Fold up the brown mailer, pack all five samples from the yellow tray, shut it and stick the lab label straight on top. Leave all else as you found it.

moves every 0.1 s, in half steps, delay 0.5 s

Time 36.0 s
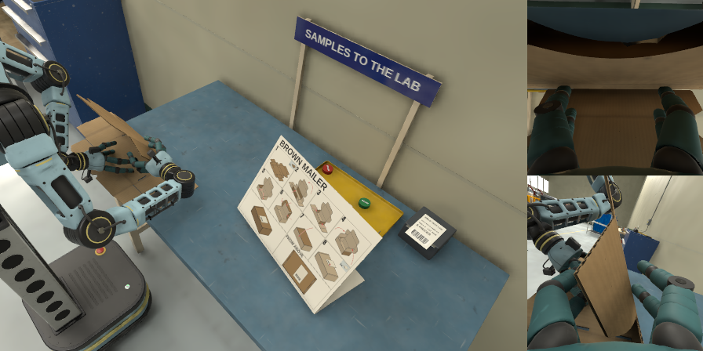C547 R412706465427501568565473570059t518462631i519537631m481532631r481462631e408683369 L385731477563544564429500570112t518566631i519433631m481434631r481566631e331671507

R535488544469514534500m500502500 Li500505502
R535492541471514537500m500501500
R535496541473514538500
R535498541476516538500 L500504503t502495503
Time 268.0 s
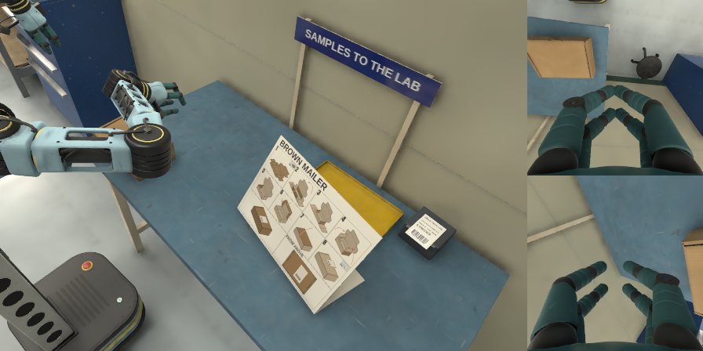C547 R440669483552559561437575481021t518482631i519518631m481518631r481482631e449628383 L337647516517596521422500563000t519505632i519493631m481494631r481507631e260628510

R499464496502486468500 Li500505497
R499480498501492482500
hold
R499498498 Lt500497499i500505498r500496498
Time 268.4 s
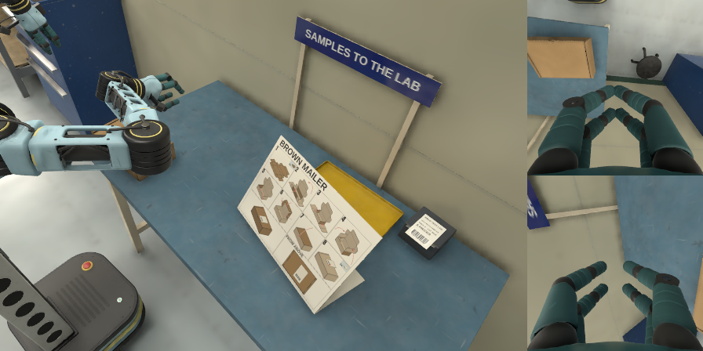C547 R440660483557545568460588475021t518482631i519518631m481518631r481482631e449626381 L337647516517596521422500563000t519505631i519493631m481494631r481507631e260628510

hold
hold
B501498500
Lt500498499i500504498 B503493499
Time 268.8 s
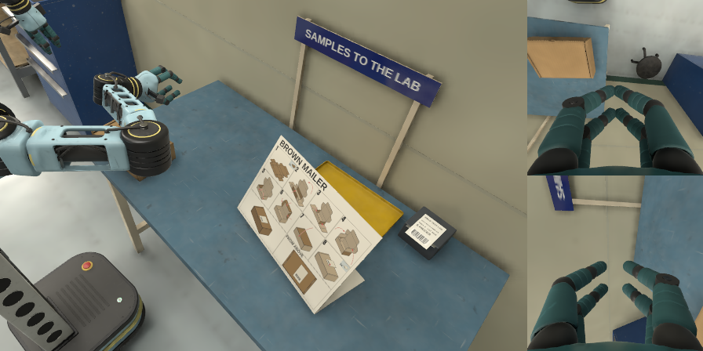C547 R440654483559534573479594473021t518482631i519518631m481518631r481482631e449625379 L337647516517596521422500563000t519505631i519493631m481494631r481507631e260628510

Lm500504498 B506486499
B509480498
B512474497
B515468496
B518462496
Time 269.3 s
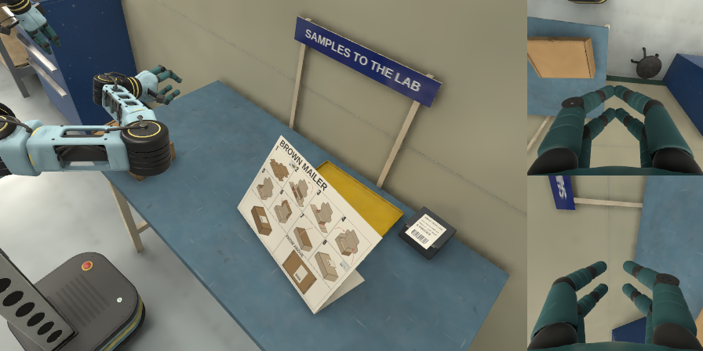C547 R440654483559534573479594473021t518482631i519518631m481518631r481482631e450625379 L338647516517596521422500563000t519505631i519493631m481494631r481507631e261628510

B520456496
B522451496
B523447495
B525444494
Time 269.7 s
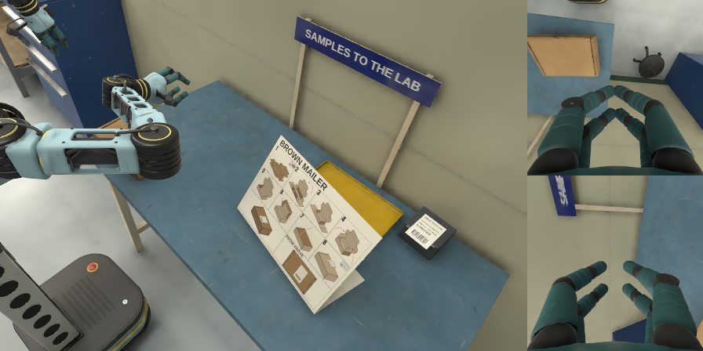C547 R450654480559534573479594473021t518482631i519518631m481518631r481482631e461625375 L348647513517596521423500563000t519505631i519493631m481494631r481507631e273628507

B527440494
Lr500497498 B529436494
B530433493
B531432493
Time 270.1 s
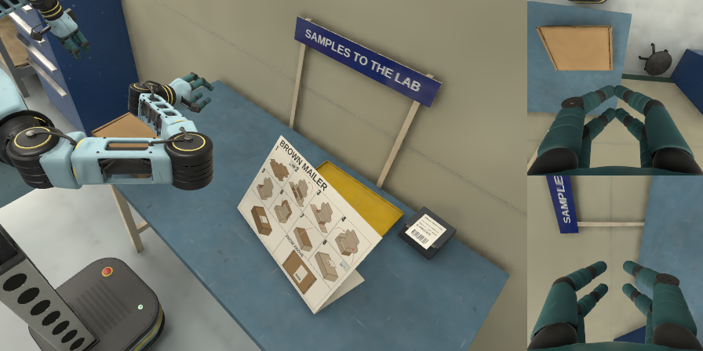C547 R471654473560534572478594473021t518482631i519518631m481518631r481482631e481625368 L369647508518596521423500564000t519505631i519493631m481494631r481507631e295628503

Lm500503498 B531431493
B532430493
B532429493
B532429493
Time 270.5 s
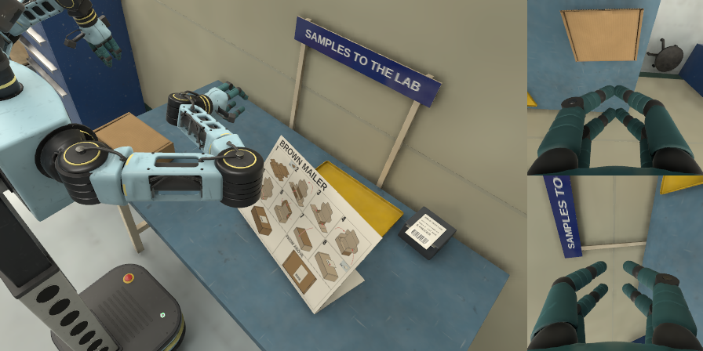C547 R499654463561534571478594474021t518482631i519518631m481518631r481482631e508625358 L397647500518596521425500566000t519505631i519493631m481495631r481508631e324628496

B531430493
Lt500498499 B530432493
B529435493
B528438494
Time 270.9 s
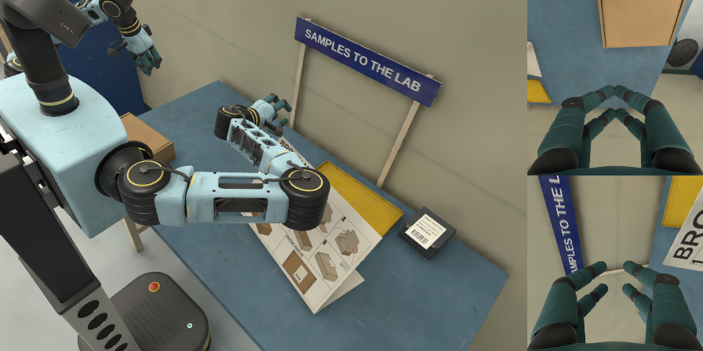C547 R530654452563534570477594474021t518482631i519518631m481518631r481482631e538625346 L430647490518596520426500567000t519505631i519493631m481495630r481508630e356628488

Lt500499499 B527441494
Li500503499 B526444495
B524448495
Lt500498499 B521453495
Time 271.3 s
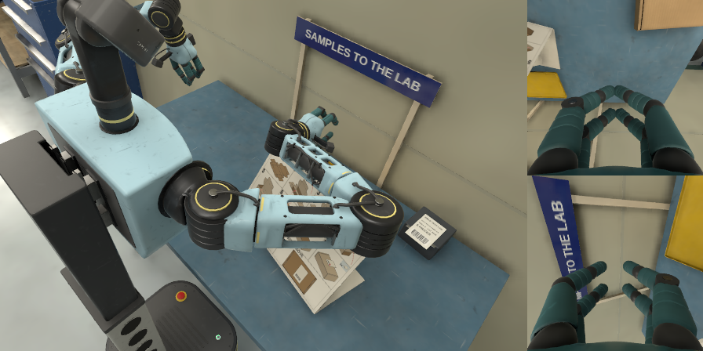C547 R562655439564534569477594475021t518482631i519518631m481518631r481482631e566625334 L463647480519596520427500569000t519505631i519493631m481494630r481508630e388628479

B519458495
Li500503498 B516463496
B514469497
B511475498
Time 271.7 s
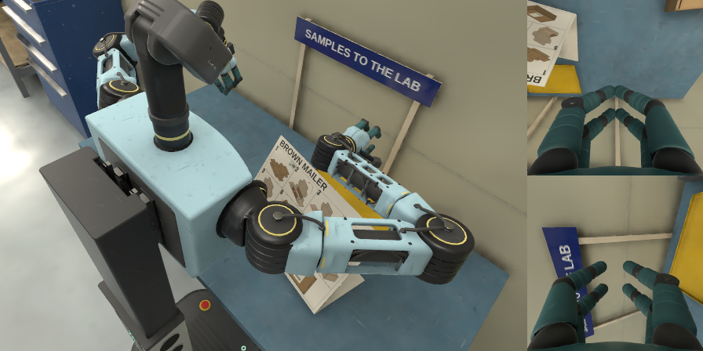C547 R588654429565534568476594475021t518482631i519518631m481518631r481482631e590625324 L489647471519596520428500570000t519506631i519493631m481494630r481508630e414628472

B509482498
B506488499
hold
hold
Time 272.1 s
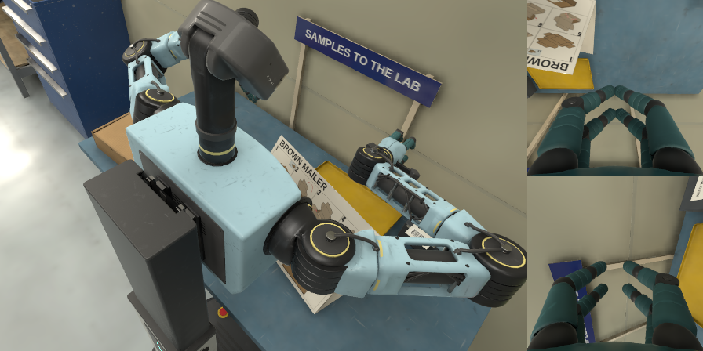C547 R607655421566534567476594476021t518482631i519518631m481518631r481482631e606625316 L508647464519596520429500571000t519506631i519493630m481494630r481508630e431628466

hold
R504536482490502510500t500499500i500501500m500501500r500499500
R519576465482504521500
R528608449474504528500 Lt500498499
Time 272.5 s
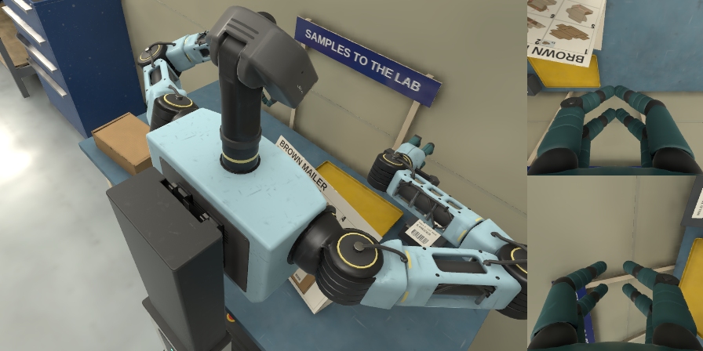C547 R614655418566534566476594476021t518482631i519518631m481518631r481482631e612625314 L516647462519596520430500571000t519506630i519493630m481494630r481508630e438628465

R530614445473504530500m500501500
R527614445473504530500 Li500504499
R526614446472506531500
R526614446470506530500
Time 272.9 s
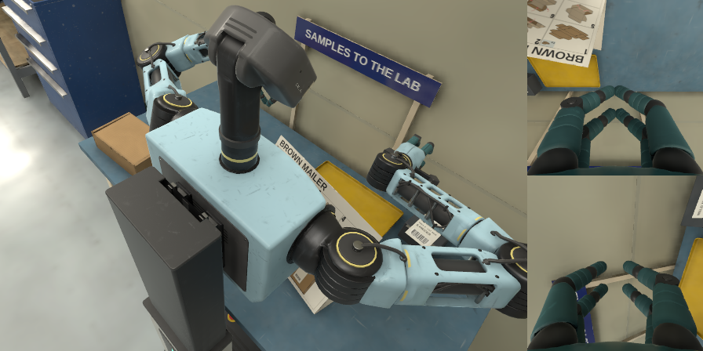C547 R614657417566538565473593473021t518481631i519519631m481519631r481481631e611626312 L515647462520596519430500571000t519506630i519493630m481494630r481508630e437628465

R526614446470506530500
R526614446472506531500e499506496
R526608449473506530500e500504500
R517574463482504521500e500504503
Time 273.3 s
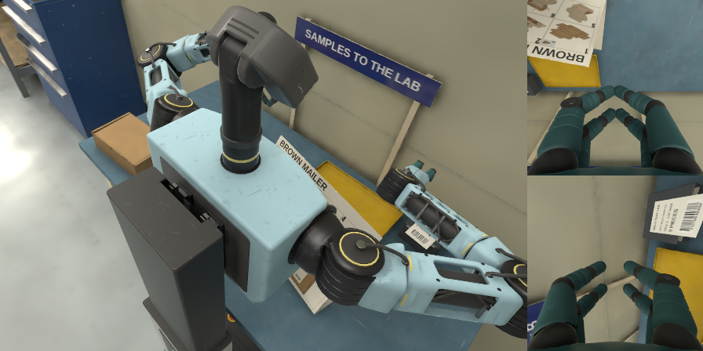C547 R619677408559558556458582461022t518481631i519519631m481520631r481481631e610629306 L515647462519596519430500571000t519506630i519493630m481494630r481508630e437628465

R509538480
hold
hold
hold
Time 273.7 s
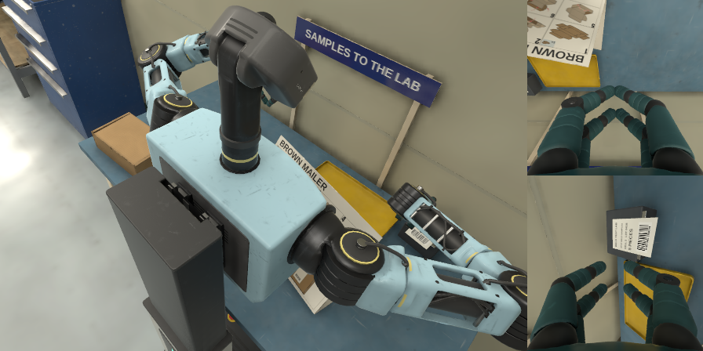C547 R623698399549576543443565450023t518481631i519519631m481520631r481481631e610631304 L515647462519596519430500571000t519506630i519493630m481494630r481508630e437628465

R499498499
hold
R500498497
hold
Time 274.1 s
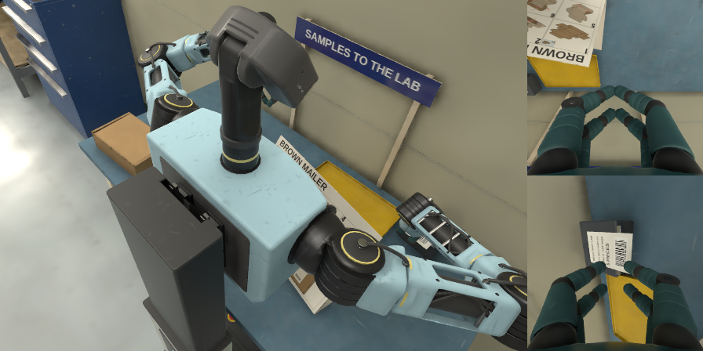C547 R625705396544582538438558447023t518481631i519519631m481520631r481481631e610631304 L515647462519596519430500571000t519506630i519493630m481494630r481508630e437628465

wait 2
R504512493
R509524489
R513534484 Li500503498
R514536483
R510540487
R507540490 Li500503499
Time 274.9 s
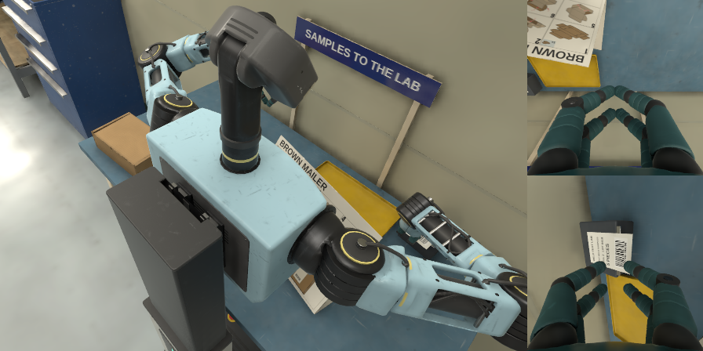C547 R625705395544582538438558447023t518481631i519519631m481520631r481481631e610631304 L515647462519596519430500571000t519506630i519493630m481494630r481508630e437628465

R507538499
R510532504
R517520514
R523510520
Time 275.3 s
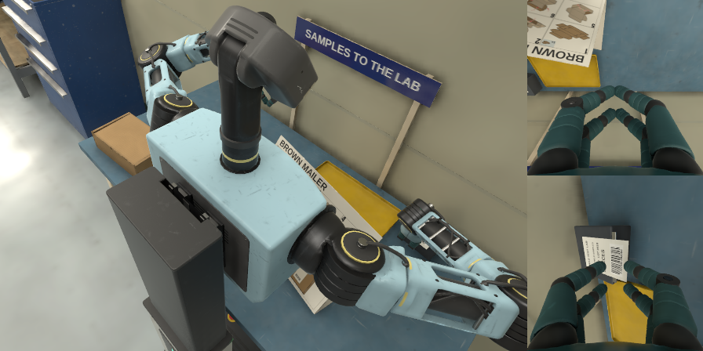C547 R627711393544582537438558447023t518481631i519519631m481520631r481481631e610633303 L515647462519596519430500571000t519506630i519493630m481494630r481508630e437628465

R518502516
R508498509m500499500r500501500
Rt500503499i500494498m500494498r500506498
R497496497t500504500i500496500m500495500r500504500
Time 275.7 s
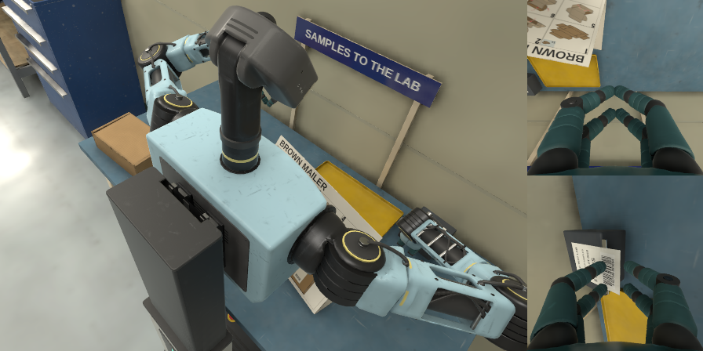C547 R629717393544582537438558447023t518481631i519519631m481520631r481481631e610636306 L515647462519596519430500571000t519506630i519492630m481494630r481508630e437628465

R496496496
R496496496t500500501i500499500m500498500r500502500
R496496496t500504498i500492497m500492497r500509497
Rt500504500i500496500m500495500r500505500 Li500504499
